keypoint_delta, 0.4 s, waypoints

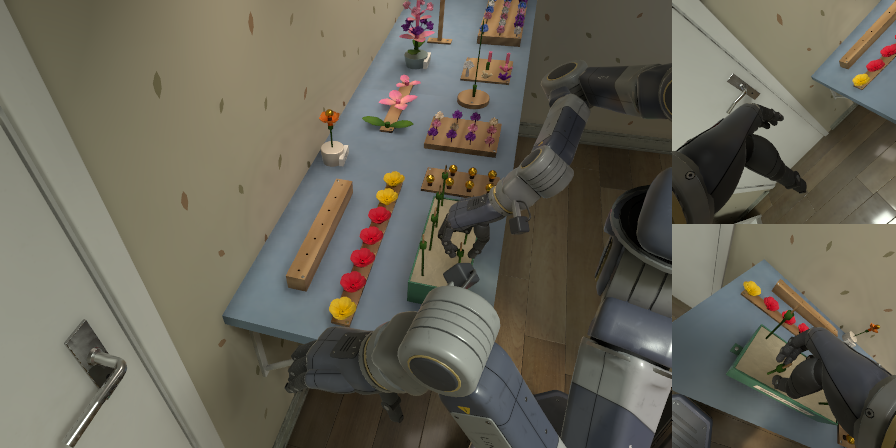R 204 759 710, 0 100 0, -95 0 32, 20, tips 15 30 125, 23 65 125, 7 64 125, -10 40 66, -22 39 59. L -18 569 314, 0 100 0, 84 0 -54, 96, tips 15 12 123, 21 -106 124, 4 -106 125, -13 -107 122, -28 -104 102. Base. Camera 872, -4 69 73, 100 6 0

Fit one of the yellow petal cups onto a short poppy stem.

R498430507538500488461500513t500478500i500521500m500522500r500500500l500500500 L500500500
